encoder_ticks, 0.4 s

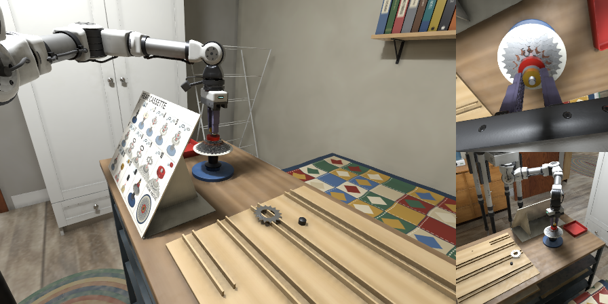R joints -58 101 93 101 80 85 -32, 746 62 166, 0 0 -100, 19 98 0, 25. Torso joints 687. Base. Camera 345 -548 377, 56 74 -38, 80 -60 3
1391,3193,3103,3200,2961,3019,1684,25,687,0,0,2048

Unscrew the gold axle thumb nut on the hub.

1396,3229,3131,3196,2929,2986,1137,0,687,0,0,2048
